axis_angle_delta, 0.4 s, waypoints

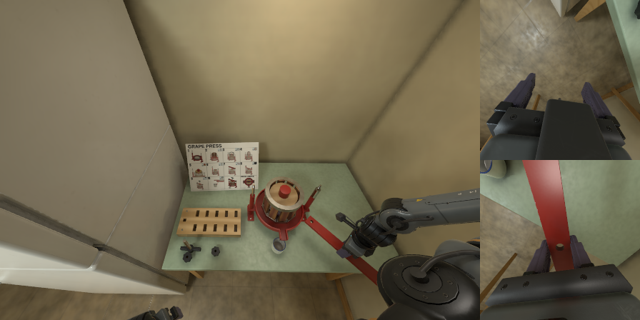R 69 -476 904, 1 0 -100, -3 -100 0, 40. L 350 160 852, 0 0 -100, 0 -100 0, 94. Base. Head -42 47. Camera 219 -53 1610, 50 -46 -73, -67 -74 0

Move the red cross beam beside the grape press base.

right position: -0.1 2.1 -12.9; rotation: 0.12 0.11 -0.99 1.6; gripper: 0.0
left position: 0.0 0.0 0.0
base: 0.0 0.0 0.0
